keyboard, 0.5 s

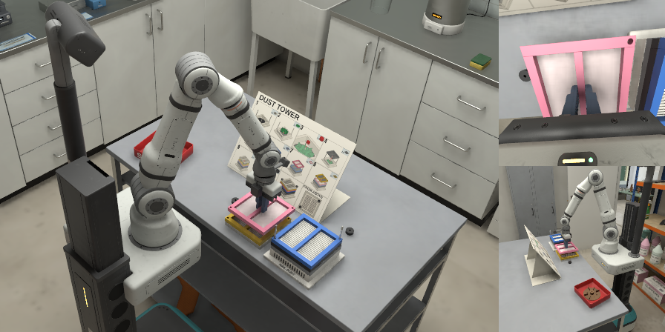R 115 1348 1381, 0 100 0, 73 0 -68, 11. Base. Camera 2283, 4 65 76, 100 -6 0

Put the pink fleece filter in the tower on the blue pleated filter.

> d83 r72 s37 x4
